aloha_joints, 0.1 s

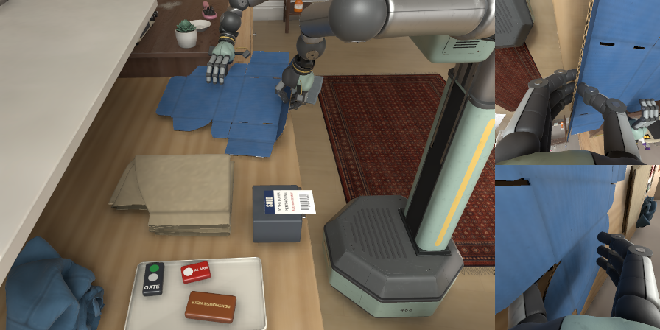R joints 74 39 -88 59 -46 32 40, 707 -174 59, 19 70 -68, 17 66 73, 62, tips 0 -41 145, 23 39 147, 0 39 147, -23 39 146. L joints 100 27 -115 119 -47 -12 -9, 476 5 92, 17 -37 -91, 98 -6 21, 0, tips 0 7 143, 23 -6 145, 0 -8 145, -23 -10 146. Torso joints 727. Base. Camera 601 1086 721, 0 -77 -64, -100 1 -1
[1.754, 0.472, -2.004, 2.074, -0.812, -0.204, -0.158, 0.00, 0.000, 0.007, 0.143, 0.023, -0.006, 0.145, 0.000, -0.008, 0.145, -0.023, -0.010, 0.146, 1.284, 0.686, -1.543, 1.026, -0.804, 0.562, 0.706, 0.49, 0.000, -0.041, 0.145, 0.023, 0.039, 0.147, 0.000, 0.039, 0.147, -0.023, 0.039, 0.146, 0.727, 0.000, 0.000, 0.000]

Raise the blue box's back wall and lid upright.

[1.754, 0.459, -2.004, 2.068, -0.821, -0.204, -0.150, 0.00, 0.000, -0.007, 0.135, 0.023, -0.001, 0.143, 0.000, 0.000, 0.142, -0.023, 0.003, 0.139, 1.284, 0.685, -1.544, 1.023, -0.804, 0.564, 0.705, 0.49, 0.000, -0.041, 0.145, 0.023, 0.038, 0.147, 0.000, 0.038, 0.147, -0.023, 0.038, 0.146, 0.727, 0.000, 0.000, 0.000]
